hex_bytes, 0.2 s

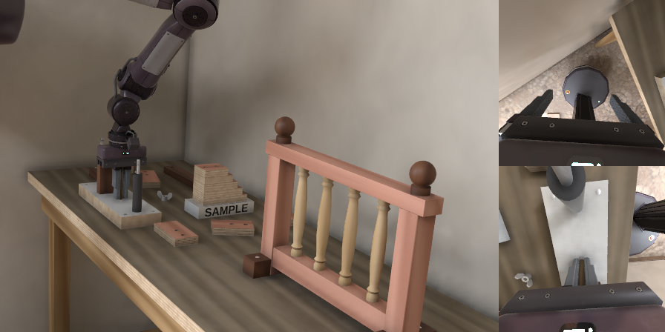R -280 495 1625, 0 100 0, -85 0 -53, 9. L -690 361 1733, 1 100 0, 100 -1 -7, 110. Base. Camera 540, 2 24 97, 100 -7 0

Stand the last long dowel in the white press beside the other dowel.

7F88048007F980A7FFBA2800800800800800800000800800800
